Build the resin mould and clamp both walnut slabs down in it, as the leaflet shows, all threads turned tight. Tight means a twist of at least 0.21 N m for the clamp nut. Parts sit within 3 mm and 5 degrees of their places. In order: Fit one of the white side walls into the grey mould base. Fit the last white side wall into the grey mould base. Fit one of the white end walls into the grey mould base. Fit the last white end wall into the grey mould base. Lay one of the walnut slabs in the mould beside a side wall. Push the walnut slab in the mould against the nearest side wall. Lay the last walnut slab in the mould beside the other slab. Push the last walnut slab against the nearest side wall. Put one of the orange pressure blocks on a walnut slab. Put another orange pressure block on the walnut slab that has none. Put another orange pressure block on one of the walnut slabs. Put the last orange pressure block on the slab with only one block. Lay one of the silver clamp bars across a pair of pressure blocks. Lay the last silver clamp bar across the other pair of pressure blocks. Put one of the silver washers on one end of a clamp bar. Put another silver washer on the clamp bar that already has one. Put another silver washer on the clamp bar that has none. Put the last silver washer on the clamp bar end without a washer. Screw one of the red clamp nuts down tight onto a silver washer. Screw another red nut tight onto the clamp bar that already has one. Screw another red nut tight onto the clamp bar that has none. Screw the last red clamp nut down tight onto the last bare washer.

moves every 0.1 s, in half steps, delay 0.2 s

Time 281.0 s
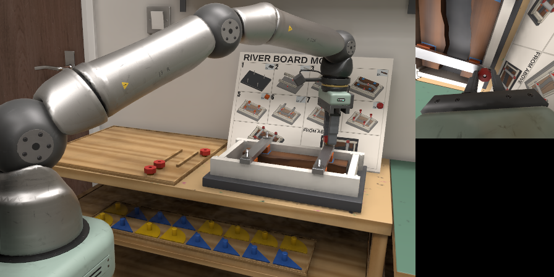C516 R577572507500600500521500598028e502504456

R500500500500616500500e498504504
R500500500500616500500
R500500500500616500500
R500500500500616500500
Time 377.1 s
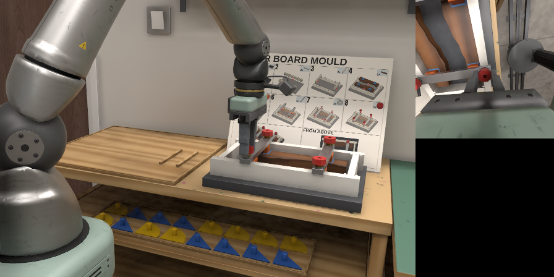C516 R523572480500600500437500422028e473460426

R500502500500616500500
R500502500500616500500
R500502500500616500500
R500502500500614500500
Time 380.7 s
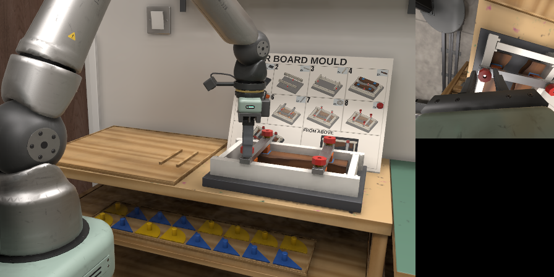C516 R523572480500600500484500599038e465459436

R500500500500392500500
R500500500500392500500
R500500500500392500500
R500500500500392500500
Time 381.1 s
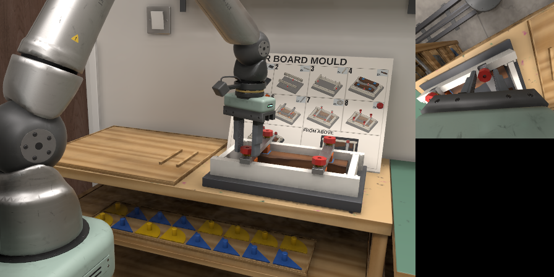C516 R523572480500600500415500553038e468459432

R500500500500392500500
R500500500500390500500
R500500500500390500500
R500500500500392500500e521504477
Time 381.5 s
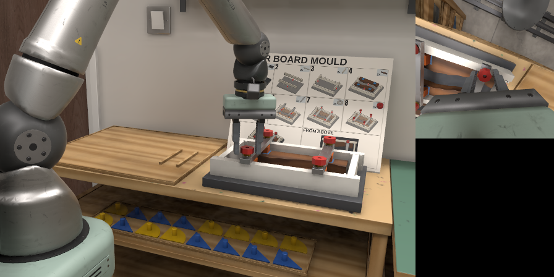C516 R523572480500600500404500472038e472460428

R500500500500392500500
R501500498500392500500
R500500500500392500500
R500500500500390500500
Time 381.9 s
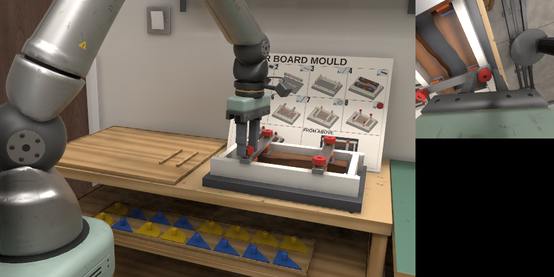C516 R523572480500600500457500410038e476460424

R500500500500398500500
R500502500500438500500
hold
hold
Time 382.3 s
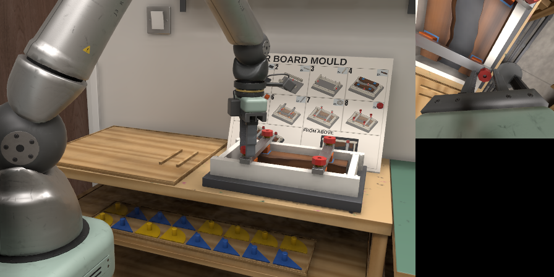C516 R523572480500600500532500405038e479462420

hold
R500498500502500501462
hold
R500500500
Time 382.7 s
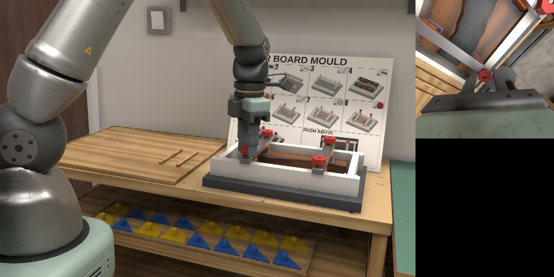C516 R523572480500600500536500407038e479461420

hold
R500502500500526500500
R500502500500572500500
R500502500500602500500
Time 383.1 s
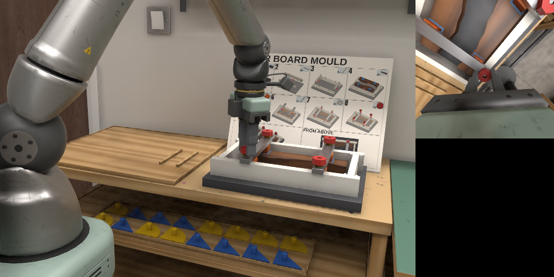C516 R523572480500600500528500404028e479461420

R500502500500610500500
R500502500500610500500
R500502500499610502500
R500502500499612502500
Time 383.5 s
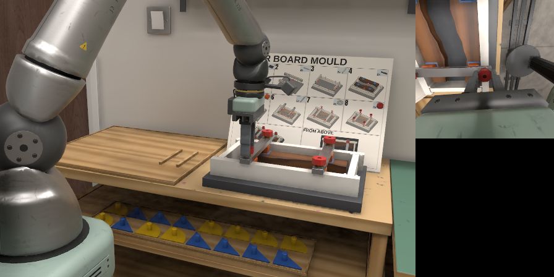C516 R523572480500600500449500414028e474460425

R500502500500612500500
R500502500500612500500
R500502500499610502500
R500502500500610500500
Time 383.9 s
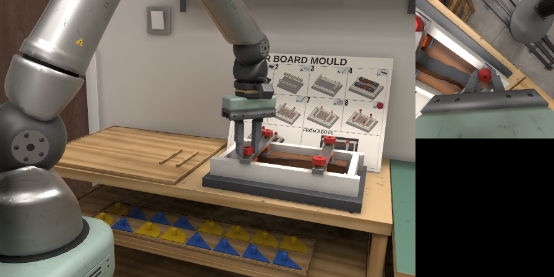C516 R523572480500600500401500484028e471459429

R500502500500612500500
R500502500500612500500
R500502500500610500500
R500502500500610500500
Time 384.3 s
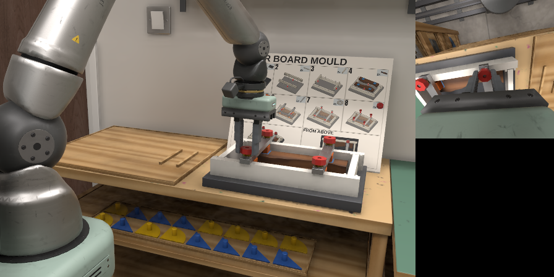C516 R523572480500600500423500564028e467459433

R500502500502612501500
R500502500502612501500
R500502500500610500500
R500502500500610500500e491502513
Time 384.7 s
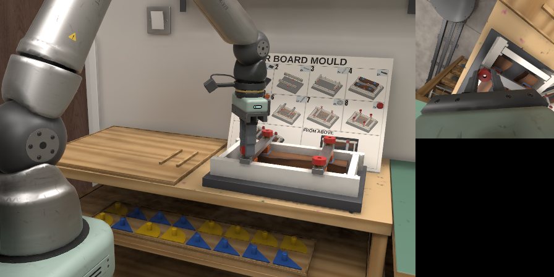C516 R523572480500600500499500600028e464459438

R500502500500612500500
R500502500500612500500
R500502500500610500500
R500502500500610500500
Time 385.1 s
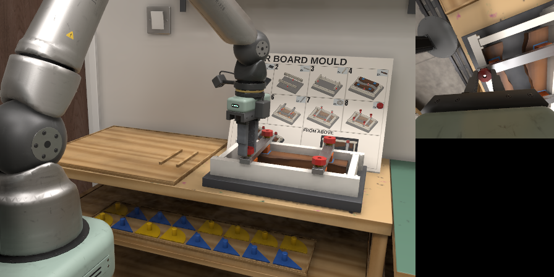C516 R523572480500600500575500566028e461460441

R500502500500612500500
R500502500500612500500
R500502500500610500500
R500502500500584500500
